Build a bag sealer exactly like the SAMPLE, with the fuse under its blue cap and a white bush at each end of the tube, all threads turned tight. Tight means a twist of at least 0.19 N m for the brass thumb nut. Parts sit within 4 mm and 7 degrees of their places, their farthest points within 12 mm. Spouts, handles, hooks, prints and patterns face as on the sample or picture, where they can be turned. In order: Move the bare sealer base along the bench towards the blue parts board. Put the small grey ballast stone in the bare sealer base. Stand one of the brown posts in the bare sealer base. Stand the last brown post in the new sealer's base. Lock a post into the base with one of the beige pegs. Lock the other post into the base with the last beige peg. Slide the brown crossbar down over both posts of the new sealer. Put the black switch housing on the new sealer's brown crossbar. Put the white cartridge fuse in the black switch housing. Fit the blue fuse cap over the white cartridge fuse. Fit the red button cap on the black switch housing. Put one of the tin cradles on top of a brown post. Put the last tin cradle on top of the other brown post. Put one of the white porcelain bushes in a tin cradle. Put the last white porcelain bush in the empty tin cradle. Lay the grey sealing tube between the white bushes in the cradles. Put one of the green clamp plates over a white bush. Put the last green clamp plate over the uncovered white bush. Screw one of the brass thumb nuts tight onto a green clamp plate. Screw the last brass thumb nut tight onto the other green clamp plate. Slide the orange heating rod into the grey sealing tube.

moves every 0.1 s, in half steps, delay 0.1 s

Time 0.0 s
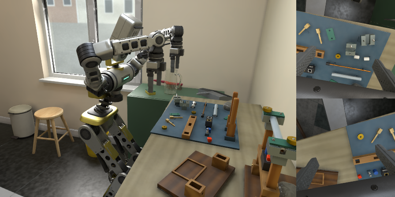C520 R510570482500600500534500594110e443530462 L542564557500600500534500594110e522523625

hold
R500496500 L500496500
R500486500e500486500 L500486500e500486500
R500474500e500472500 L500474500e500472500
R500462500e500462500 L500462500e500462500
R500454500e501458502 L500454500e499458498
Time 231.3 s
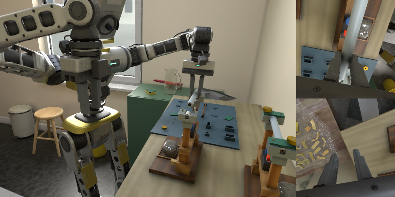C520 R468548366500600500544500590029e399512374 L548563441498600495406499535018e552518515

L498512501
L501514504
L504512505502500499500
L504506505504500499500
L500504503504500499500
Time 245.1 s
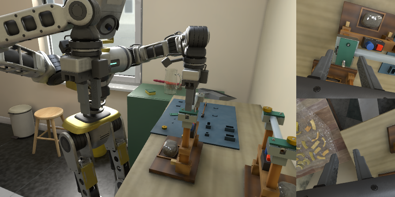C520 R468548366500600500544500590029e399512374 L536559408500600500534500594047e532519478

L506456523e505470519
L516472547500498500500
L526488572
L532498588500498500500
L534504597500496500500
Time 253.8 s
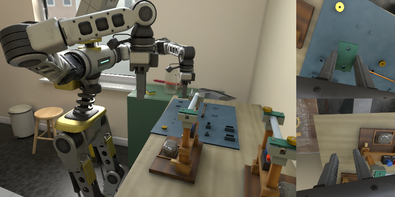C520 R497548392500600500509500600029e429512375 L548584498500600500513500599032e525532569

L510436419500512500500
L509436417499512498500
L509436417499512498500
L509434417500512500500
L510436419500512500500
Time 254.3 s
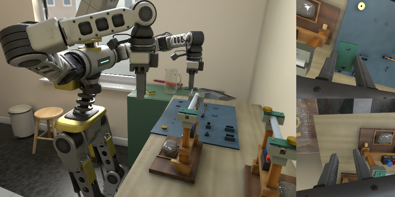C520 R497548392500600500509500600029e429512375 L551566475500600500524500597032e526524545

L511440420499512498500
L509452427499510498500
L508466438499508498500
L507490458
L505514478502502499500
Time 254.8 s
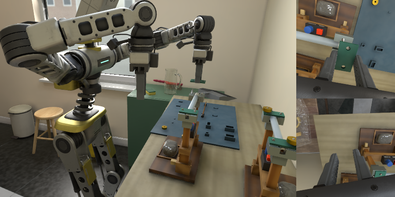C520 R497548392500600500509500600029e429512375 L553553455500600499534501594032e516518516

L504530492
L502532499
L501520502
L500506500
hold
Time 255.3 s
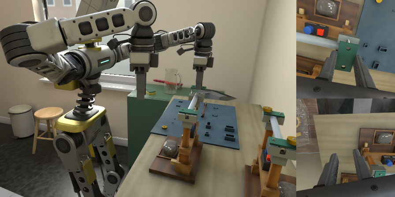C520 R497548392500600500509500600029e429512375 L553559454500600500534500594032e515521513

hold
hold
L497506503
L494514502
L496518501
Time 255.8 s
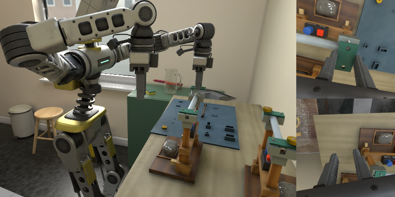C520 R497548392500600500509500600029e429512375 L553560454500600500534500594032e515521513

L498516501
L500516500
L500516500
L500516500
L500514500
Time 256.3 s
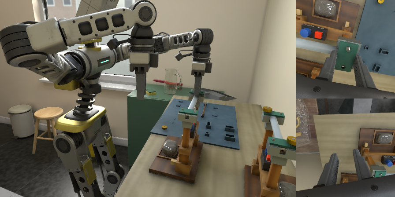C520 R497548392500600500509500600029e429512375 L552565454500600500534500594032e517523515

hold
L500506500
hold
hold
L500502500
L500500500498500501515
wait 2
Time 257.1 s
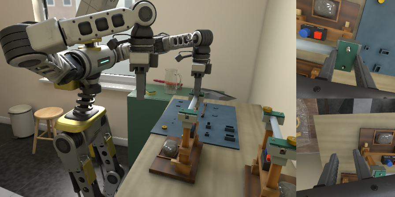C520 R497548392500600500509500600029e429512375 L552566454500600500534500594047e518524516

hold
hold
hold
R504510515500504500500 L500484500
R509522532500506500500 L500468500
R514534551500510500500 L500462500
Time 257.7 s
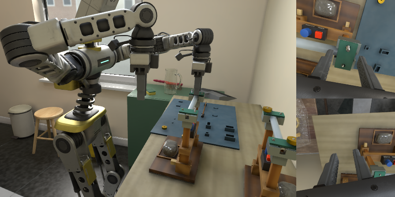C520 R498550394500600500511500599029e430512375 L552563454500600499534500594047e517523516

R517544567500514500500 L500464506
R521554579500518500500e537488513 L498472523
R524558587502520499500e547484518 L498482544
R523558590502520499500e555488522 L495488569
R525558589500518500520e562488527 L494490586
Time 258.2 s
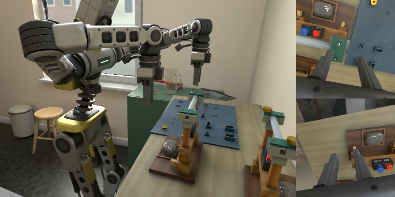C520 R503565417500600500528501596029e442509379 L552556463501600499534500594047e520518526

R525558589500518500500e567490533 L492492596
R525558589502520499500e569492539 L490492600e513492606
R524560587502520499500e571496545 L491492601
R524560587502520499500e574500550 L491494601e495492600
R524558587502520499500 L491494601e487488597
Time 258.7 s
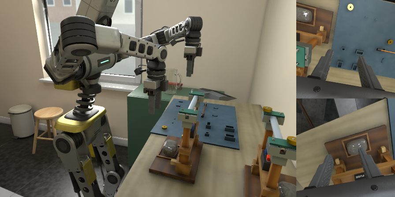C520 R509580439500600499544501590049e458507388 L549554488501600499534501594047e524517550

R524558587500520500500 L491494601e482494594
R525558586500518500500 L491494601
R526560587502518499500 L491494601
R525558589502520499500 L493492600
R524558587502520499500 L491494601
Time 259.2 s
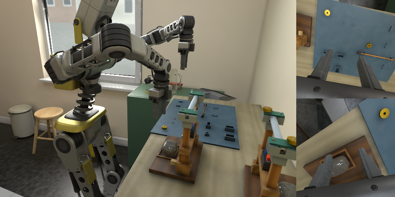C520 R516597463499600500560501580049e478511407 L547552516501600499534501594047e518517577

R524558587502520499500 L491494601
R522558586500518500500e542536585 L491494599
R521554579500516500500 L492494587503500500500
R519546570502516499500 L493494576
R514534551502512499500 L495496556
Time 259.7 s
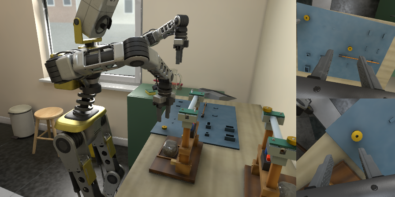C520 R522612487499600500573501568049e491521429 L544550542501600500534500594047e508522597

R510524534500508497500 L498498538
R506512516 L500498518
R503502503500500500500
hold
R500500500
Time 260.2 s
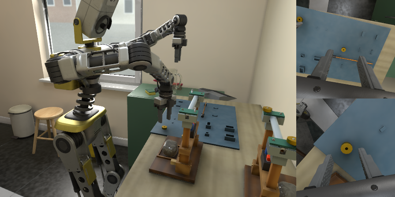C520 R524616493500600500576500565049e494527438 L544550549501600500534500594047e504525602

hold
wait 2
R500518500
R503534500500502500500
R503542500
R503542500e504540499
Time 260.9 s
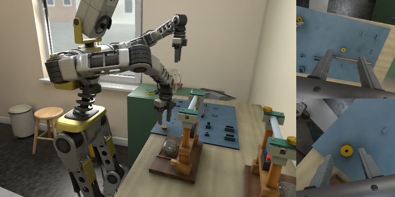C520 R524621493500600500577500564049e494531439 L544550549500600500534500594047e504525602

R500532500e503536495 Le496494501
R500518500
R500508500
R500502500
hold
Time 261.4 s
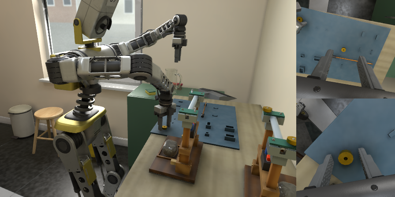C520 R524628493500600500577500564049e495536438 L544550549500600500534500594047e504524602

R500500500500500500460
R500500500500500500460
R500500500500500500460
hold
hold
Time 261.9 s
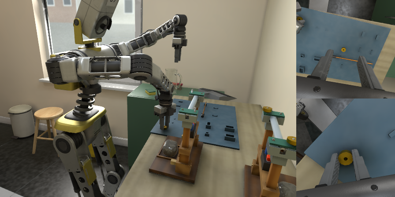C520 R524628493500600500577500564025e495536438 L544550549500600500534500594047e504524602

hold
R500482500
R500460500
R500436500 L498500501
R500418497
R503406487
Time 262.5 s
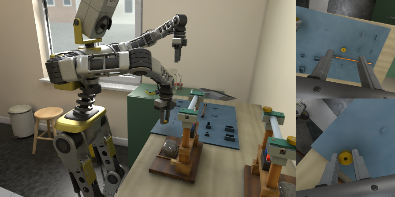C520 R524617493500600500577500564025e494531437 L544550549500600500534500594047e503524602

R505402472
R508406454
R511414439e473450447
R513420429
R514424423500500500500
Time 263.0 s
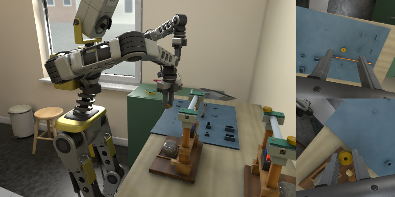C520 R527589479500600500577500564025e487514422 L544550549501600500534500594047e503523602

R514426423
R514426423
R514428420
R516430419
R516436413
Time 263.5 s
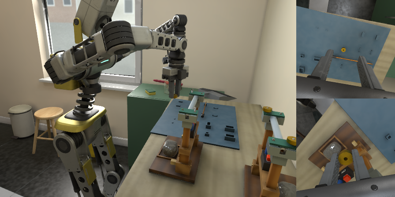C520 R531571460500600500577500564025e480509411 L544550549500600500534500594047e503524602

R517444408e469486469
R518456404e469490469
R519466401
R519474398
R518482396
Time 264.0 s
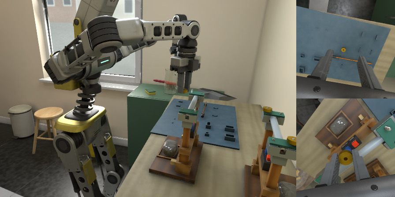C520 R536558433500600501577500564025e472507401 L544550549501600500534500594047e503524602

R519486398
R517488405
R512496424
R510506447
R507514471
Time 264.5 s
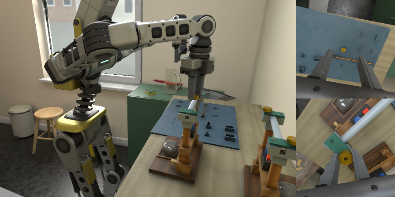C520 R540555408500600501577500564025e470511396 L544550549501600500534500594047e503524602

R502520490
R500516500
hold
R498500501500498500500
hold
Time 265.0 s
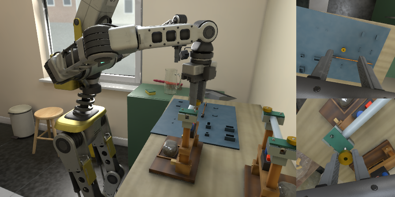C520 R540558406500600500576500565025e469512395 L544550549500600500534500594047e503524602

R500498500
hold
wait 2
R498506501
R497512503
R498516501
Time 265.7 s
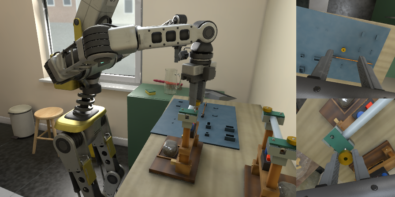C520 R540559407500600500576500565025e469512395 L544550549500600500534500594047e503524602

R500514500
R500514500e497498500
R500514500
R500512500
R502512499
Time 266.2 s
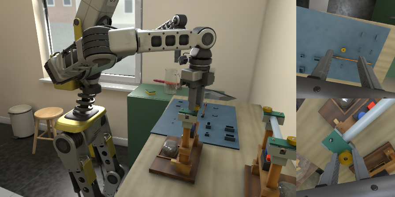C520 R540563407500600500576500565025e469513394 L544550549500600500534500594047e503524602

hold
hold
hold
R500504500500528500500
R500504500500560500500
R500504500502584499500
